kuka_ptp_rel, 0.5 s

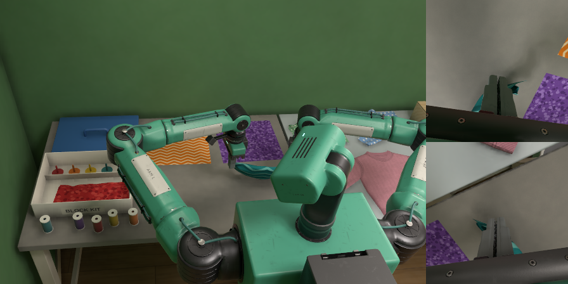R joints 99 42 -97 112 96 -87 -6, 532 -161 115, 0 0 -100, -97 26 0, 2. L joints 98 28 -95 103 95 -87 -9, 555 73 117, 1 0 -100, 99 12 1, 2. Torso joints 535. Base. Camera -476 341 1136, 74 -14 -66, -14 -99 5

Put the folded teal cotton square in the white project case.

R: PTP_REL {A1 4.60, A2 -2.07, A3 3.01, A4 -2.69, A5 5.32, A6 -4.55, A7 -10.15}
R: GRIP(2.7)
L: PTP_REL {A1 3.85, A2 1.46, A3 3.81, A4 -0.38, A5 4.53, A6 -4.96, A7 -9.73}
L: GRIP(3.8)
SET_torso({t1 1.7})
